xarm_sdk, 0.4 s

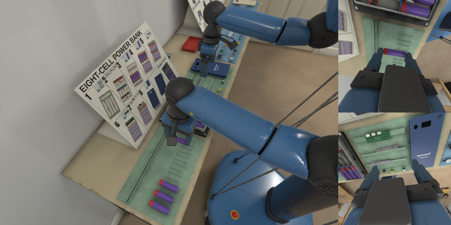R 421 -217 104, 0 0 -100, 0 -100 0, 94. L 408 136 73, 4 1 -100, -100 0 -4, 64. Base. Camera 270 422 626, 30 -53 -79, -91 -42 -7
right.set_servo_cartesian([420.6, -216.6, 103.8, 179.9, 0.0, 0.0])
right.set_gripper_position(850)
left.set_servo_cartesian([407.8, 136.4, 72.8, -177.5, 0.5, -90.2])
left.set_gripper_position(578)
base.move(0.0, 0.0, 0.0)

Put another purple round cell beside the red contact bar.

right.set_servo_cartesian([420.7, -216.7, 103.7, 180.0, 0.0, 0.0])
left.set_servo_cartesian([432.0, 35.6, 73.2, -174.8, -0.2, -90.2])
left.set_gripper_position(488)
base.move(0.1, 0.0, 0.0)
